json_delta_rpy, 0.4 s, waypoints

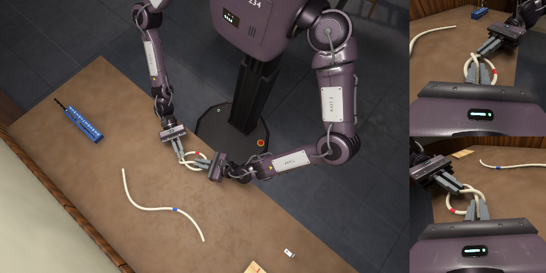R 454 12 874, 42 84 -33, 87 -48 -13, 8. L 437 89 888, 35 -86 -38, -93 -38 0, 8. Base. Camera 651 310 1943, -28 -24 -93, -66 75 1

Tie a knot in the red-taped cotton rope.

{"right": {"position": {"x": -3.3, "y": -0.6, "z": -5.3}, "rotation": {"roll": -0.6, "pitch": 0.7, "yaw": 0.2}, "grip": 0.00}, "left": {"position": {"x": -4.6, "y": 17.2, "z": -2.6}, "rotation": {"roll": 2.3, "pitch": 1.1, "yaw": -1.3}, "grip": 0.00}, "base": {"forward": 0.1, "left": 0.1, "turn_left": 0.0}}
